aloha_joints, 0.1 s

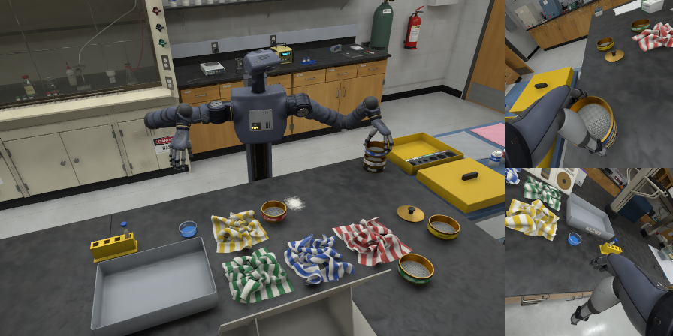R joints 82 84 -55 127 -106 92 -124, 440 -370 182, 0 0 -100, 96 -28 0, 96, tips 15 -12 123, 21 106 124, 4 106 125, -13 107 122, -28 104 102. L joints -26 55 65 121 66 -93 36, 358 537 117, 16 -24 -96, -81 -58 0, 96, tips 15 12 123, 21 -105 124, 4 -102 125, -13 -99 122, -28 -97 105. Torso joints 645. Base. Camera 1709 -149 899, -85 5 -52, 9 99 -5
[-0.452, 0.959, 1.128, 2.106, 1.159, -1.628, 0.624, 1.00, 0.015, 0.012, 0.123, 0.021, -0.105, 0.124, 0.004, -0.102, 0.125, -0.013, -0.099, 0.122, -0.028, -0.097, 0.105, 1.429, 1.461, -0.968, 2.225, -1.851, 1.599, -2.166, 1.00, 0.015, -0.012, 0.123, 0.021, 0.106, 0.124, 0.004, 0.106, 0.125, -0.013, 0.107, 0.122, -0.028, 0.104, 0.102, 0.645, 0.000, 0.000, 0.000]

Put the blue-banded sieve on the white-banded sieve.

[-0.449, 0.950, 1.128, 2.108, 1.162, -1.622, 0.623, 0.90, 0.016, -0.027, 0.127, 0.019, -0.082, 0.129, 0.005, -0.088, 0.125, -0.012, -0.096, 0.122, -0.028, -0.098, 0.105, 1.430, 1.462, -0.968, 2.226, -1.851, 1.599, -2.166, 1.00, 0.015, -0.012, 0.123, 0.021, 0.106, 0.124, 0.004, 0.106, 0.125, -0.013, 0.107, 0.122, -0.028, 0.104, 0.102, 0.645, 0.000, 0.000, 0.000]
